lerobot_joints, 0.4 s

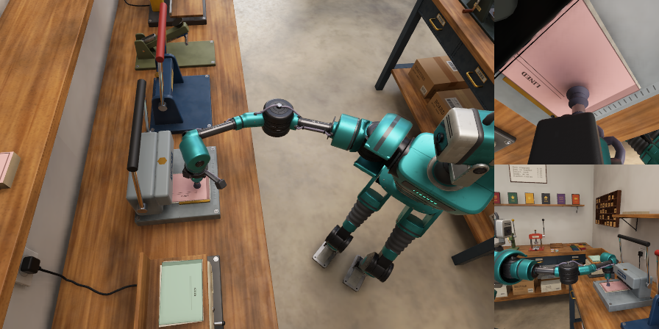R joints 115 73 -83 48 -96 88 -136, 452 -577 55, 7 -7 -100, -94 -35 -4, 40. Torso joints 386. Camera 728 -158 959, -42 -32 -85, -63 78 2
{"j1.pos": 114.7, "j2.pos": 73.2, "j3.pos": -82.6, "j4.pos": 48.0, "j5.pos": -95.9, "j6.pos": 88.2, "j7.pos": -136.0, "grip.pos": 100, "t1.pos": 385.8}

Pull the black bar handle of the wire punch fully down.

{"j1.pos": 122.7, "j2.pos": 78.5, "j3.pos": -79.1, "j4.pos": 59.6, "j5.pos": -104.0, "j6.pos": 90.6, "j7.pos": -130.9, "grip.pos": 100, "t1.pos": 385.9}
